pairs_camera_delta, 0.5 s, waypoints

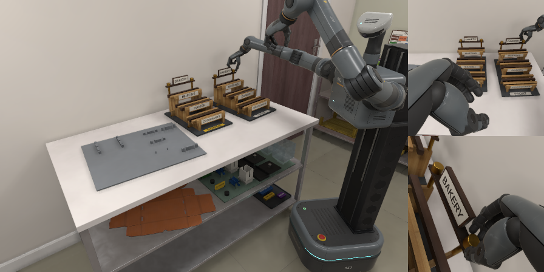R 214 -484 1926, 0 87 49, -97 -12 20, 21, tips 17 29 124, 25 68 125, 6 64 125, -13 41 67. L 319 -385 1113, 39 55 73, 81 16 -56, 29, tips 17 -24 123, 26 -70 125, 6 -70 124, -15 -70 121. Base. Camera 728, -3 -88 -48

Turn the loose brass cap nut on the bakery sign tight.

R: position x=-1 y=+3 z=-1 rotation rx=+1.3 ry=+46.1 rz=+25.8 grip=-21 thumb thumb_x=+2 thumb_y=+21 thumb_z=-7 index index_x=-1 index_y=-15 index_z=-4 middle middle_x=+0 middle_y=-10 middle_z=-5 ring ring_x=+0 ring_y=+0 ring_z=-5 | L: position x=+2 y=-1 z=+0 rotation rx=+0.0 ry=+0.0 rz=+0.1 grip=-1 thumb thumb_x=+0 thumb_y=+0 thumb_z=+0 index index_x=+0 index_y=+1 index_z=+0 ring ring_x=+0 ring_y=+0 ring_z=+0 | base forward=+0 left=+0 turn_left=+0.0
